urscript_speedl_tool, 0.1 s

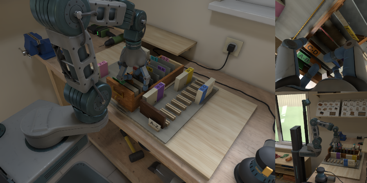R -11 491 649, 0 100 0, 72 0 -69, 119, tips 0 -70 158, 21 0 124, 0 69 160, -21 0 124. Base. Camera 604, 1 65 76, 100 -2 0

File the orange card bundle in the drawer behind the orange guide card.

speedl(in_tool([0.000, 0.000, 0.000, 0.00, 0.00, 0.00]), a=5)
rq_move(72)
set_thumb([0.000, -0.220, -0.006])
set_index([0.000, 0.000, 0.000])
set_middle([0.000, 0.271, 0.000])
set_ring([0.000, 0.000, 0.000])
set_base([0.000, 0.000, 0.00])
